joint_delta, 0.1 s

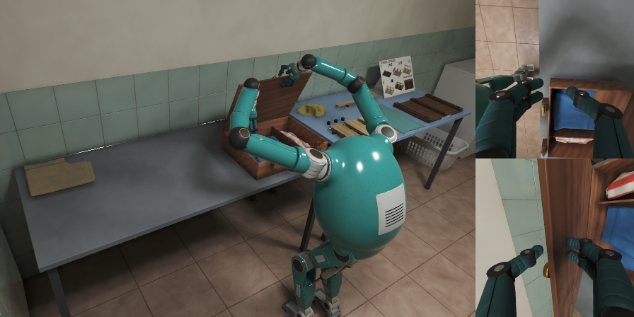R joints 136 47 -69 80 70 -89 -118, 654 -54 429, 75 -1 -67, -67 0 -75, 35, tips 0 -27 145, 12 26 146, -12 26 147. L joints 124 92 -68 106 -65 110 48, 426 319 302, -1 1 -100, 100 1 -1, 36, tips 0 27 145, 12 -26 147, -12 -26 146. Torso joints 408. Base. Camera -775 1221 1153, 68 -49 -55, -54 -84 8

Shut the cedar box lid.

R500500500499500500500499t500500500i500500500m500498499 L500500500500500500500499t500500500i500500500m500500500 B491500500
